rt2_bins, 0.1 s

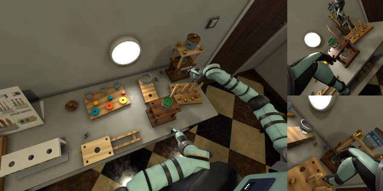R 635 -353 233, 0 0 -100, 97 -24 0, 47, tips 13 10 104, 20 70 106, 6 70 105. L 376 30 273, 0 0 -100, -94 34 0, 77, tips 13 6 105, 20 -84 105, 5 -85 105. Base. Camera 390 287 965, 37 -34 -87, -58 -81 7

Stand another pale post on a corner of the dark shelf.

0 127 127 120 128 128 128 104 128 128 128 128 128 128 128 128 128 128 128 128 128 128 128 11 128 128 128 128 128 128 128 128 128 128 128 128
